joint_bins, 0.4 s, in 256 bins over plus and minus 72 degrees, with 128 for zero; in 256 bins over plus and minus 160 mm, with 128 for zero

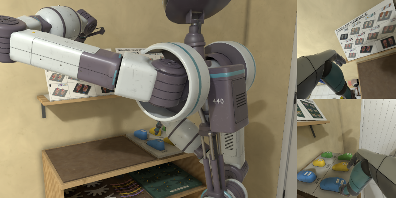R joints 2 11 -4 135 -42 -110 108, 457 -385 147, 54 -22 -81, -34 -94 3, 44, tips 22 14 153, 21 102 154, 9 55 92. L joints 118 41 -89 113 73 -86 73, 648 67 520, 0 0 -100, -100 0 0, 119, tips 22 14 152, 30 -130 154, 6 -130 154. Torso joints 558. Camera -485 877 688, 63 -75 -22, -77 -64 0

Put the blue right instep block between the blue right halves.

done
